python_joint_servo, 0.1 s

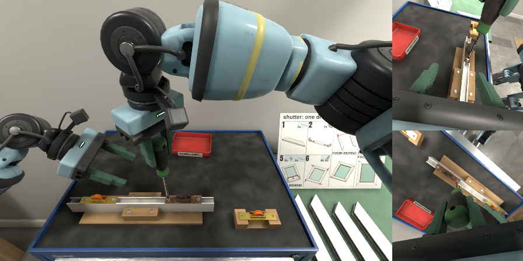R joints 117 1 -82 88 -75 98 -140, 371 74 224, 0 0 -100, -76 65 0, 33. L joints 51 55 -31 114 -69 73 -46, 405 174 141, 1 -83 -56, -100 0 -2, 70. Torso joints 503. Base. Head 0 38. Camera 120 0 481, 79 0 -61, 0 -100 0
right.servo_j([2.041, 0.016, -1.434, 1.534, -1.303, 1.719, -2.449])
right.gripper.move(0.033)
left.servo_j([0.898, 0.956, -0.542, 1.998, -1.213, 1.277, -0.810])
left.gripper.move(0.070)
torso.move(0.503)
base.move(0.000, 0.000, 0.000)
head.move(0.001, 0.661)

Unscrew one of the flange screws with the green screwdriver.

right.servo_j([2.054, 0.013, -1.429, 1.517, -1.284, 1.728, -2.376])
right.gripper.move(0.001)
left.servo_j([0.898, 0.957, -0.541, 1.999, -1.212, 1.276, -0.810])
